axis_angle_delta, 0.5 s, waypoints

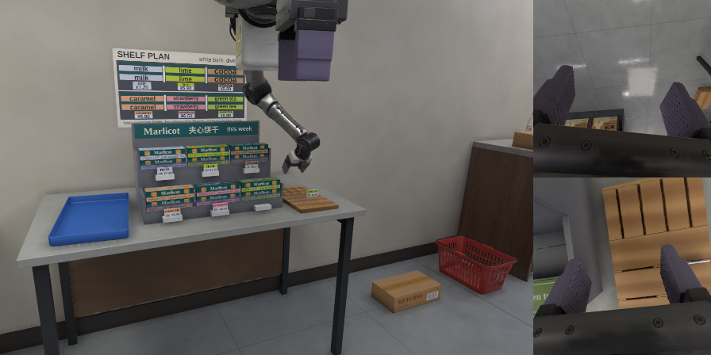R -190 -477 160, 20 -61 -76, -96 -29 -1, 76. L 48 622 544, 0 0 -100, 0 -100 0, 94. Base. Camera 152 1077 529, -14 -96 -25, -99 13 3

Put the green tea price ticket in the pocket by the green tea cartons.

right position: -9.8 -1.6 -5.7; rotation: -0.12 0.79 -0.60 0.3
left position: 0.0 0.0 0.0
base: 0.0 0.0 0.0
